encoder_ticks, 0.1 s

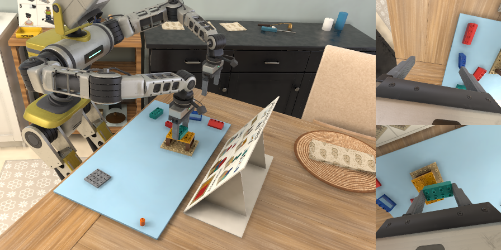R joints 103 14 -108 82 -76 77 -109, 478 -31 102, 0 0 -100, -12 -99 0, 63. L joints 114 49 -120 89 -74 79 -154, 488 293 130, 0 0 -100, -14 -99 0, 110. Torso joints 327. Base. Camera 796 -969 835, -24 78 -58, 93 35 8
3215,2210,821,2980,1188,2930,808,63,3349,2609,679,3065,1204,2951,299,110,327,0,0,2048

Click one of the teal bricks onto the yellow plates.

3193,2145,835,2883,1190,2947,705,53,3349,2609,680,3065,1205,2951,299,110,327,0,0,2048
